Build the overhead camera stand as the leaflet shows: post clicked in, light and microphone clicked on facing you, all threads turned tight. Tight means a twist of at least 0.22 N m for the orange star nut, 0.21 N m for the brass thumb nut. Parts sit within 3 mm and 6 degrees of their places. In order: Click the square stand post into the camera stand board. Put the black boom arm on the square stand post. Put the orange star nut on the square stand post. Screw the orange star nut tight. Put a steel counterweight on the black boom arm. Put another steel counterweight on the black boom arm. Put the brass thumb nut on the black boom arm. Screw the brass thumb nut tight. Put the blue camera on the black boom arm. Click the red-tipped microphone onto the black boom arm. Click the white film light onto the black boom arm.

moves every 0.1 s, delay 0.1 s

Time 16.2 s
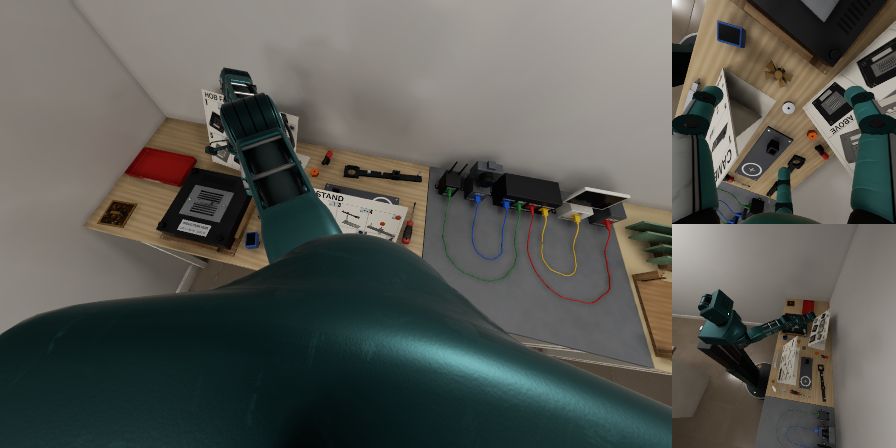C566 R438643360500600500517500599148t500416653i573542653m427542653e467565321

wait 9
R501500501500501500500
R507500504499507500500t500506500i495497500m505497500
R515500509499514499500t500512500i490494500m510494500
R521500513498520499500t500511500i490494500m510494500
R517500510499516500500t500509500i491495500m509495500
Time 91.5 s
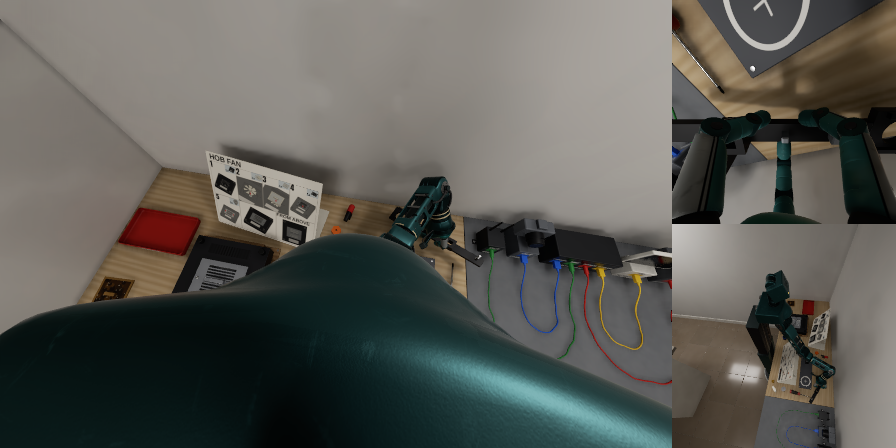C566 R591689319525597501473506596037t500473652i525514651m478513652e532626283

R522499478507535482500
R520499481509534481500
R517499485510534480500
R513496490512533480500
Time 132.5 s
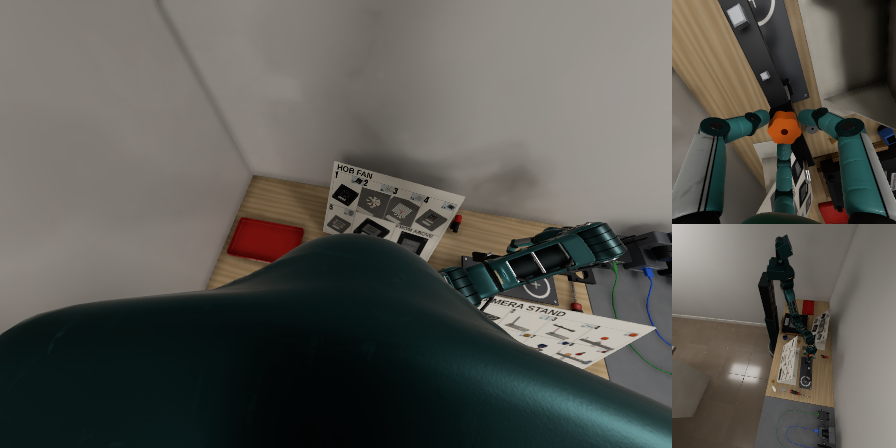C566 R635652289500600500413500451041t500471652i525515653m476514653e560617262

R500500500500485500500m498501500
R500500500500471501500
R499500500500458501500
R500501499500450500500
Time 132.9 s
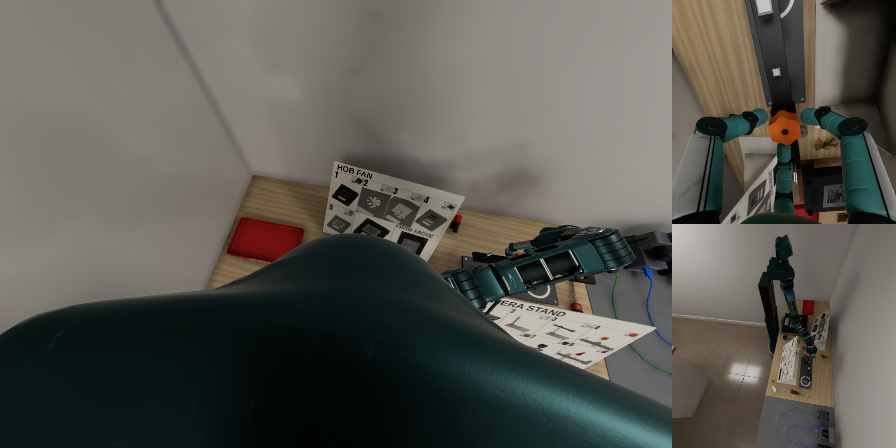C566 R635653289500600499431499428046t500469653i527516653m473515652e562615260

R500500500501448500500
R501500500501448500500
R501500500500448500500
R500500500500453500500
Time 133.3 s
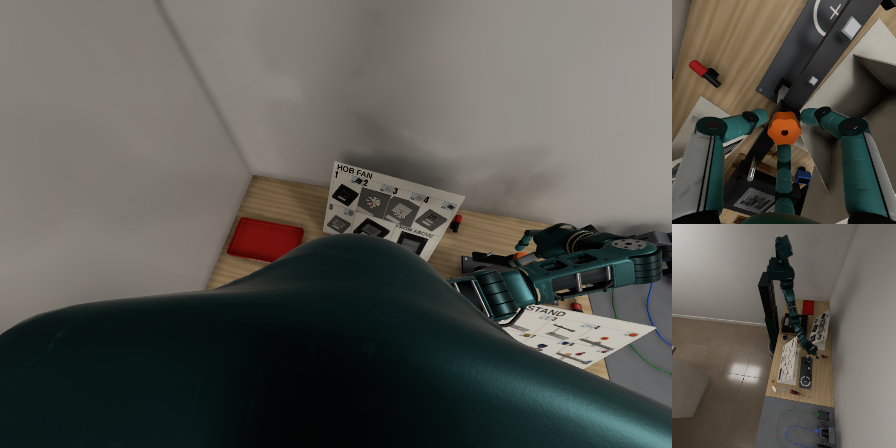C566 R635653289500600500498500400046t500469653i527516653m473515652e569607258

R500499501501460500500
R500500500500465500500
R500499500500476500500
hold
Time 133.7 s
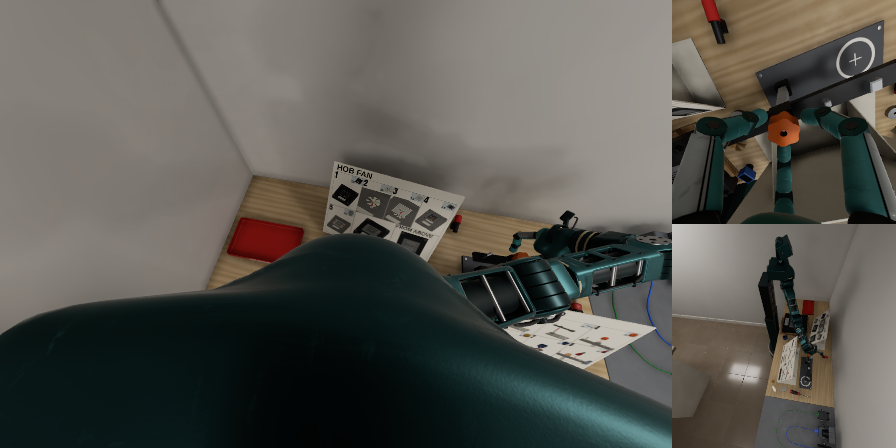C566 R635653289501600500552499415046t500469653i527516653m473515652e579592260

hold
hold
Rt500505500i496498500m503498500
R500500500500502500500t500505499i494496498m505497499
R500500500500504500500t500516494i479488491m520489491
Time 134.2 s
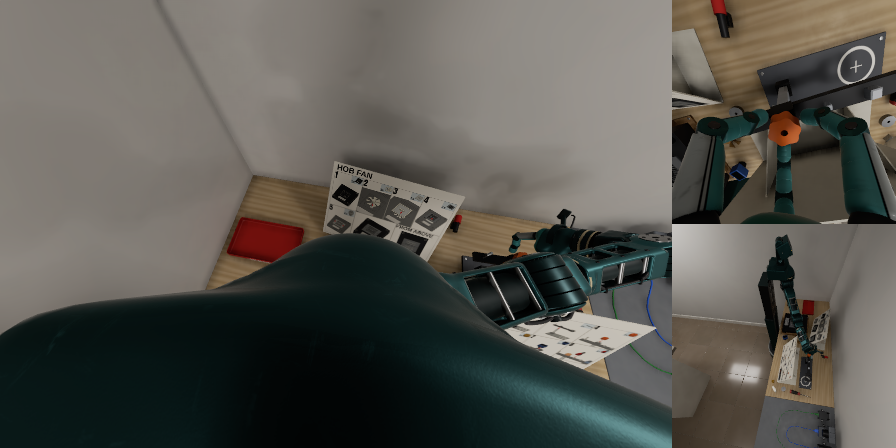C566 R635653289500600500555500416042t500471653i526515653m474515652e580588261

R500500500500509500500t500501500i498499500m502499500
R500500500500522500500t500508497i490494496m511494496
R499500500500535500500t500514495i483490492m518490492
R499500500500545500500t500517493i480489489m521488489
